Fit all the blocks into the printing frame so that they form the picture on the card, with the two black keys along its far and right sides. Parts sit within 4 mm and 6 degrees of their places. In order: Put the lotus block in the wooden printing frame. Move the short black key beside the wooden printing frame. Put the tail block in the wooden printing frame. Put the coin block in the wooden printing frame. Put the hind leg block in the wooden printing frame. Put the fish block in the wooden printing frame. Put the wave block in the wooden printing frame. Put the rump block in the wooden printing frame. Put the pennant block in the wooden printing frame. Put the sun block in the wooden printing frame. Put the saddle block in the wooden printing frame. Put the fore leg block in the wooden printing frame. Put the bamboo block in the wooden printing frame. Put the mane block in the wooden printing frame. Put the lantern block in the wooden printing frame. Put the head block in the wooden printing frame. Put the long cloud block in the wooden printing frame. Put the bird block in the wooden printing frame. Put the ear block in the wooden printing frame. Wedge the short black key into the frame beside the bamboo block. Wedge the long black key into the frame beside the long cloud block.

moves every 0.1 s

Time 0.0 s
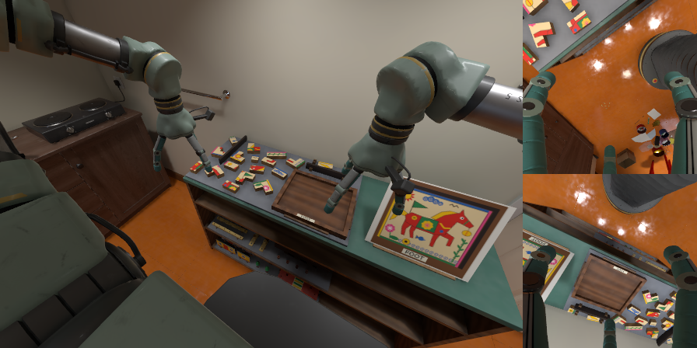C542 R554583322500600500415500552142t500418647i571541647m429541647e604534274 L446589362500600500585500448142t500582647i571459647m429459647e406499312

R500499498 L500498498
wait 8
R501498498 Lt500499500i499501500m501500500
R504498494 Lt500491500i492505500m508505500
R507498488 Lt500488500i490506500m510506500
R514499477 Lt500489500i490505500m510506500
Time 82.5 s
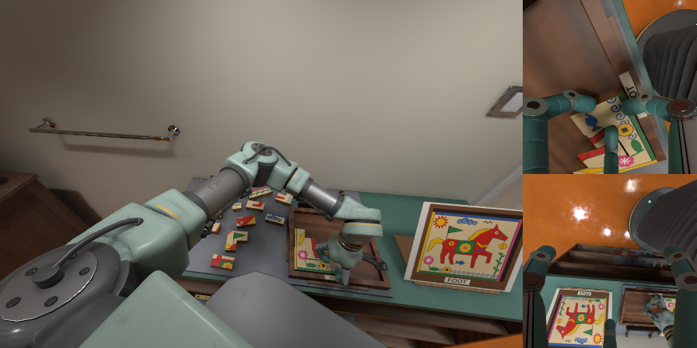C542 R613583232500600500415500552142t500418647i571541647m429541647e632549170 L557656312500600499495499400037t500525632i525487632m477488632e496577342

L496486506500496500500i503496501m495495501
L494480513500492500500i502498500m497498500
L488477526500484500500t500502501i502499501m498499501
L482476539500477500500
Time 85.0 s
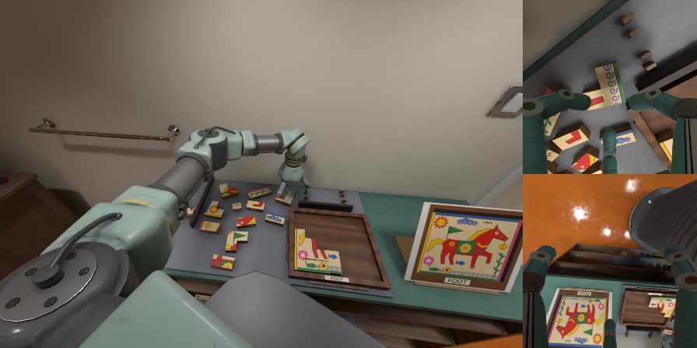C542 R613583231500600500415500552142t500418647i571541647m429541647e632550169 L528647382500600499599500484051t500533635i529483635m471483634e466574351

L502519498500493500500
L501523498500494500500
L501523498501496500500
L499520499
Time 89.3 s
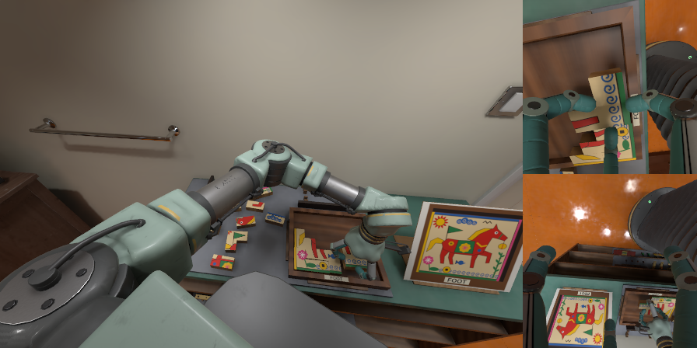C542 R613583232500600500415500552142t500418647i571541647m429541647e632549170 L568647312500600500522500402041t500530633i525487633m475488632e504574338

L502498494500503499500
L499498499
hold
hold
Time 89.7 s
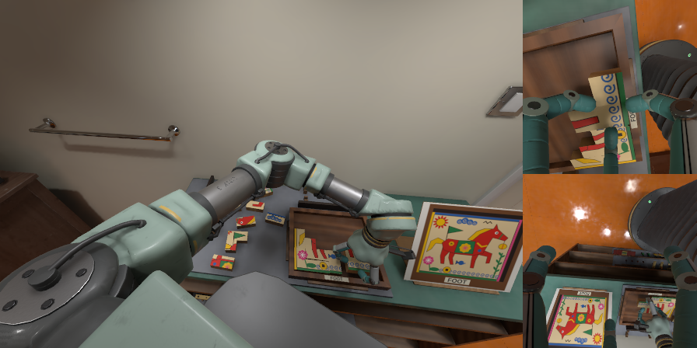C542 R613583232500600500415500552142t500418647i571541647m429541647e632549170 L569647310500600500519499402041t500530633i525487633m476488632e505574337

L499500501500498500500
L498503502500497500500
L498507502
L498511501
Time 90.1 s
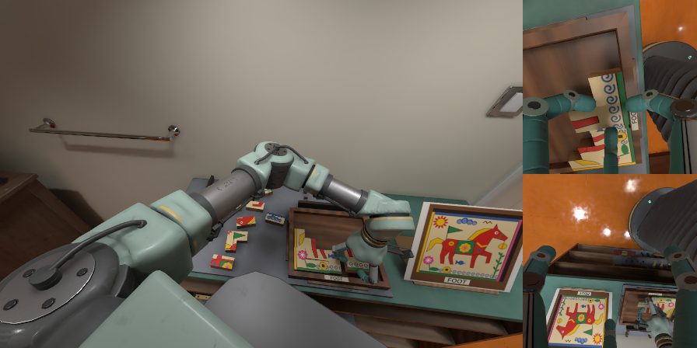C542 R613583232500600500415500552142t500418647i571541647m429541647e632549170 L569648311500600500522500402041t500530633i525487633m476488632e504574337

L499513500
L499513499
L499512499
L498510499
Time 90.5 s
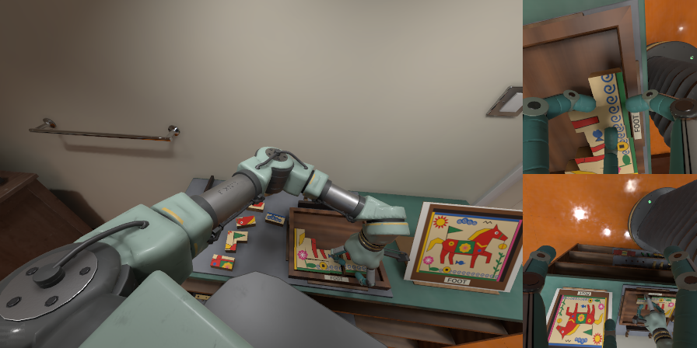C542 R613583232500600500415500552142t500418647i571541647m429541647e632549170 L569653311500600499522499402041t500530633i525487633m476488632e505578336

L498508499
L497505499
L496502498
L496500498
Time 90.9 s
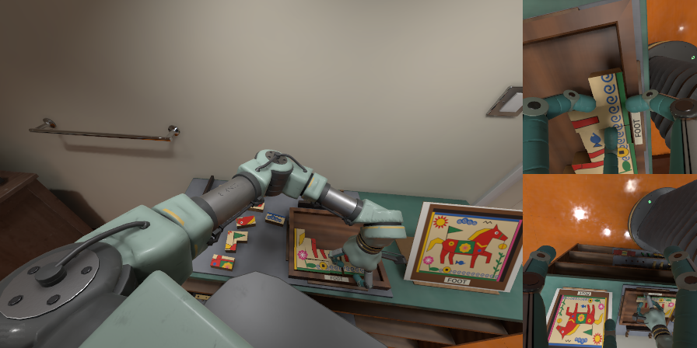C542 R613583232500600500415500552142t500418647i571541647m429541647e632549170 L568655310500600500521499402041t500530633i525487633m476488632e504579336

L496499498
hold
hold
hold
L499499500501499500500t500498499i493502497m507502497
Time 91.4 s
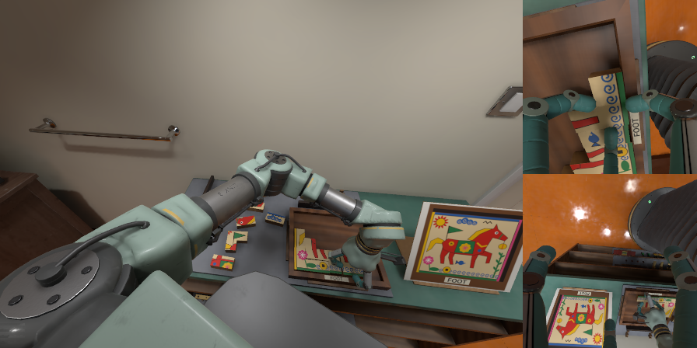C542 R613583232500600500415500552142t500418647i571541647m429541647e632549170 L567656310500600500521500402041t500530633i525487633m475488632e504579336

L499498500t500499500i498501499m502501499
L499496499t500501500i501500500m499500500
L498492500t500502500i502499500m498499500
L492486501500498500500t500504500i503498500m497498500
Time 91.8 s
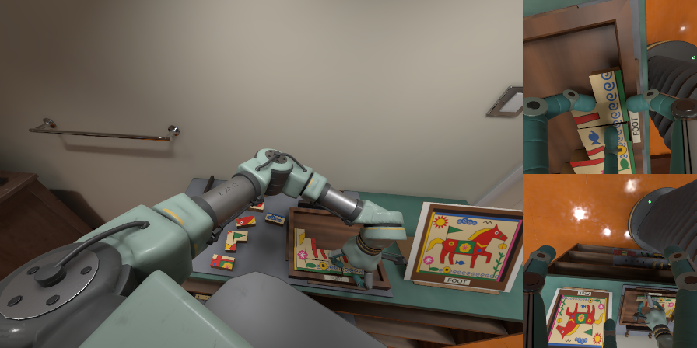C542 R613583232500600500415500552142t500418647i571541647m429541647e632549170 L567654310500600500522500403043t500531633i526487633m474487632e504579336

L483481505500495500500t500503501i504497501m496497501
L467477509500490500500i502497501m497497501
L451477513500484500500
L435481517500479500500e441496528
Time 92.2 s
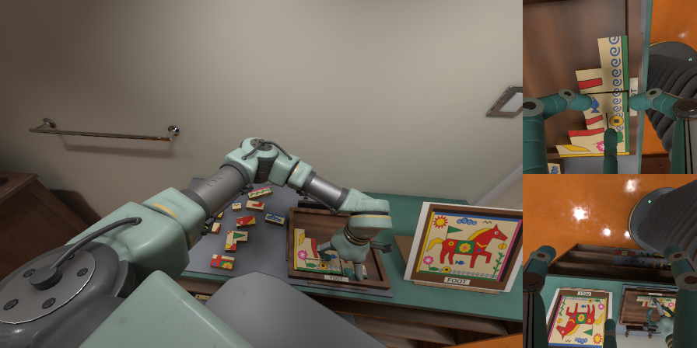C542 R613583232500600500415500552142t500418647i571541647m429541647e632549170 L556647314500600501535501406050t500533634i529484634m471484633e496575342

L425487519499475500500t500499499m501499500
L419493519499474500500t500496499i496501499m504501499
L418497518500474500500t500499499i499500500m501500500
L418498516500474501500t500498499i497501499m503502499
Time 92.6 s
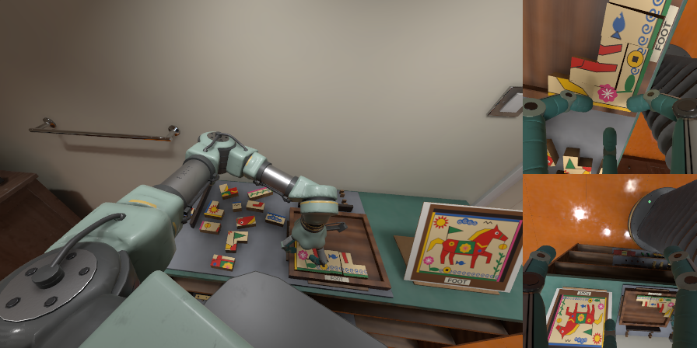C542 R613583232500600500415500552142t500418647i571541647m429541647e632549169 L529645320501600500562500421046t500531633i527484633m473485633e470575350

L418499514500473501500t500501500i501500499m499500500
L418499513500473501500
L417499512500473500500
L417499511500474500500
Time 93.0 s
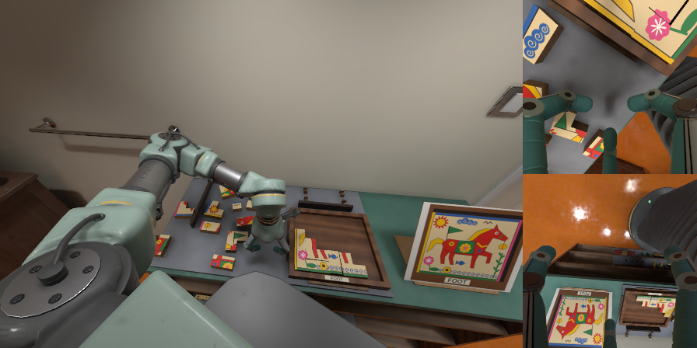C542 R613583232500600500415500552142t500418647i571541647m429541647e632550169 L501645325501600500584500445047t500532633i528484633m473485633e440575350

L417500509500474500500
L417500508500474501500
L417500506499473501500
L418499505500473500500
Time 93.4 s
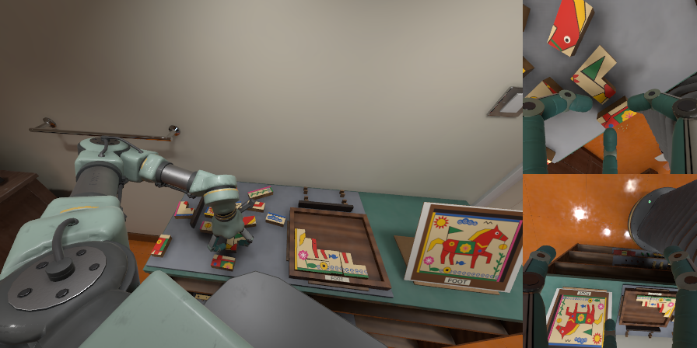C542 R613583232500600500415500552142t500418647i571541647m429541647e632550169 L473645328500600500597500474047t500532633i528484633m473485633e409571339

L418499504500473500500
L417499502500474500500
L416499501500473501500
L416499499500473501500
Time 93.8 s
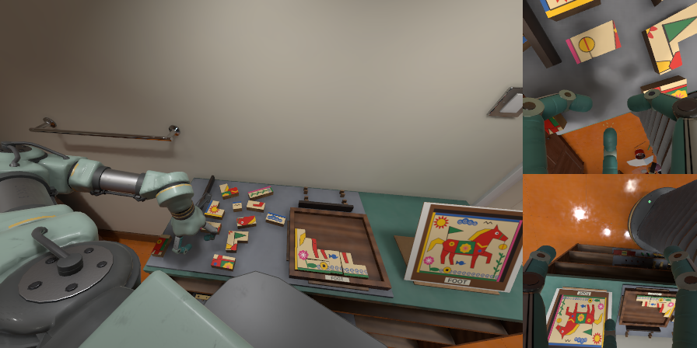C542 R613583232500600500415500552142t500418647i571541647m429541647e633549170 L445645329500600500600500506047t500532633i528484633m473485633e383561317

L418499497500474500500
L424498497500476500500e469470437
L432498496500479500500
L450498497500484500500
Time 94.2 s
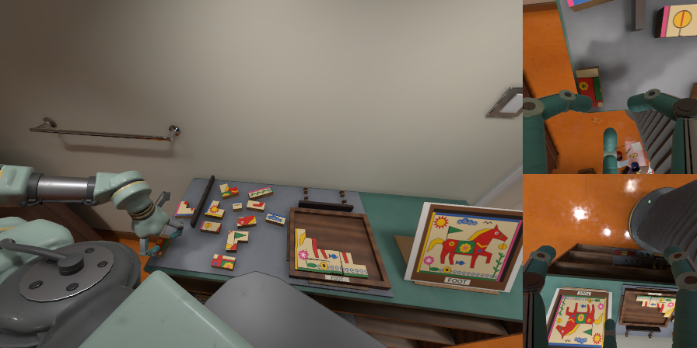C542 R614583232500600500415500552142t500418647i571541647m429541647e633549170 L419645328500600500594500534047t500532633i528484633m473485633e371550295

L466499497500489500500
L483499498
hold
hold
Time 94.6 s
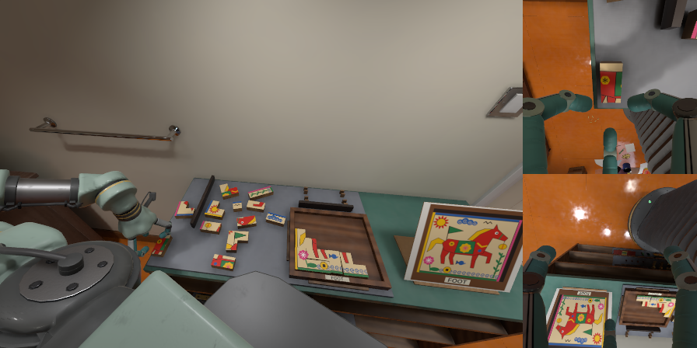C542 R614583232500600500415500552142t500418647i571541647m429541647e633549170 L413645328500600500591500540047t500532633i528484633m473485633e369547288

hold
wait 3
L501500499
hold
hold
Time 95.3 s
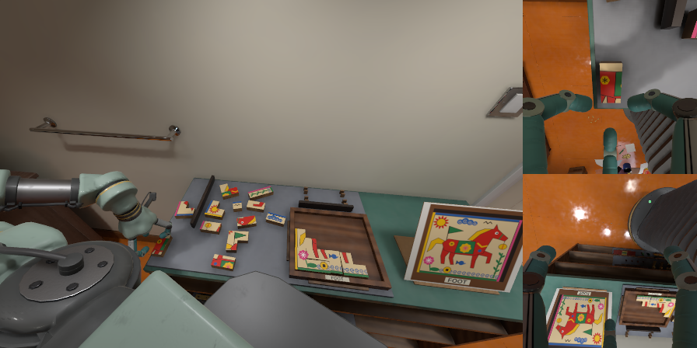C542 R614583232500600500415500552142t500418647i571541647m429541647e633549170 L413645328500600500592500540047t500532633i528484633m473485633e369547288

hold
L500502498
L500507498
L501514499
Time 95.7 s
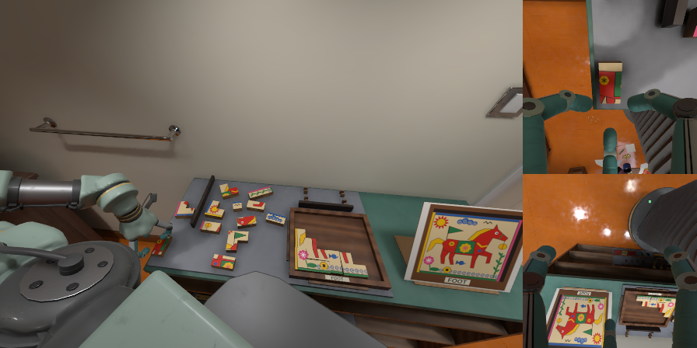C542 R614583232500600500415500552142t500418647i571541647m429541647e633549170 L413647327500600500592500540047t500532633i528484633m473485633e369547289

L501519500
L501523500
L500523499
L500520499
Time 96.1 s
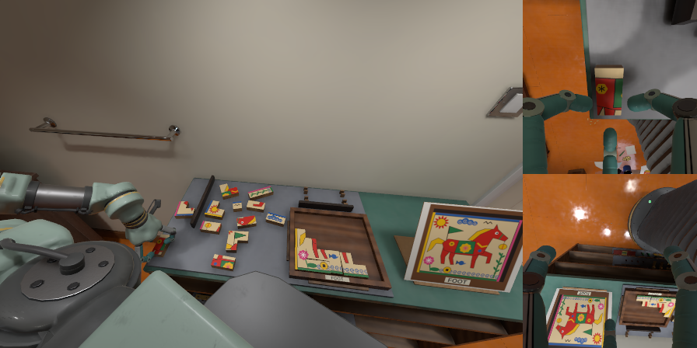C542 R614583232500600500415500552142t500418647i571541647m429541647e633549170 L413655327500600500592500540047t500532633i528484633m473485633e371550294

L499516499
L500511499
L500507499
L500503499
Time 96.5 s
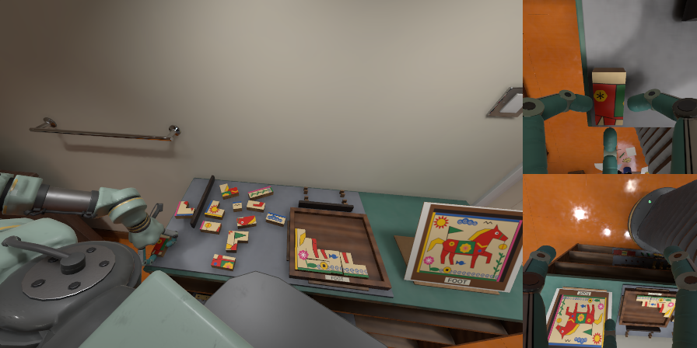C542 R614583232500600500415500552142t500418647i571541647m429541647e633549170 L413659328500600500592500540047t500532633i528484633m473485633e372552297

hold
L499499499500499500500
Lt500497500i496502500m504502500
Lt500489500i490506500m511506500
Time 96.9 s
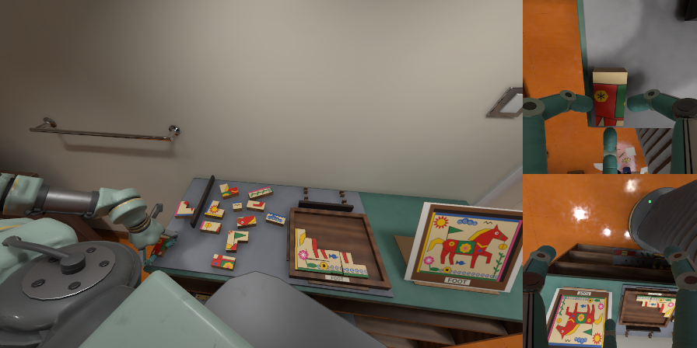C542 R614583232500600500415500552142t500418647i571541647m429541647e633549170 L413659327500600500591500541044t500530633i526485633m474485633e372552297

Li490506500
Lt500497499i494503500m505503499
Lt500497497i497503497m502501498
Lt500495496i494504495m505503496
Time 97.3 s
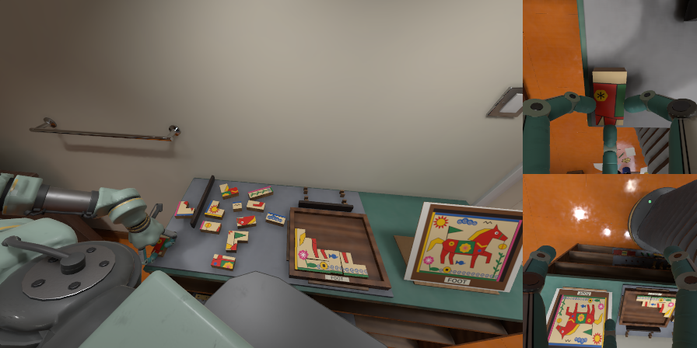C542 R614583232500600500415500552142t500418647i571541647m429541647e633549170 L413659328500600500591500541037t500527634i523486634m479488633e372552297

Lt500492496i492506494m507504496
Lm507504496
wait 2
L500496499t500493496i492507494
L500492499
L500484499
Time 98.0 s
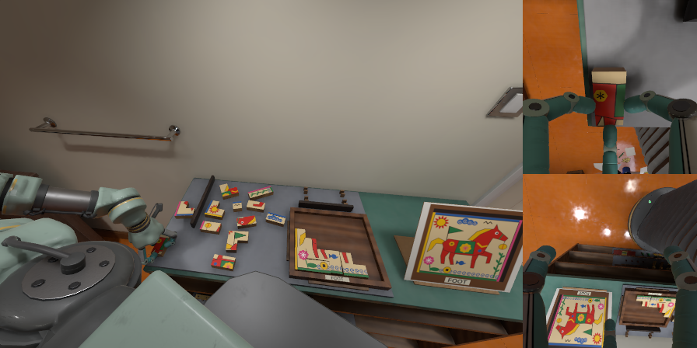C542 R614583232500600500415500552142t500418647i571541647m429541647e633549170 L413658327500600500591500541036t500527634i523485633m480488632e372552296

L501478499e496494488
L507473500e496496488
L516473499
L532478500i492508495m506503497
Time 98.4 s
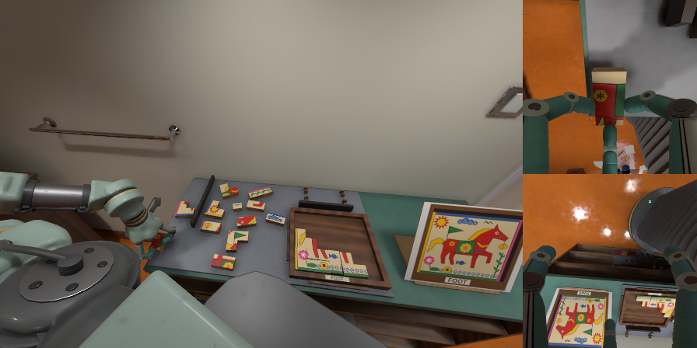C542 R614582232500600500415500552142t500418647i571541647m429541647e633549170 L415650328500600500591500541036t500527633i523485633m480488632e370550293

L547484501
L564491502
L574496502
L579498502
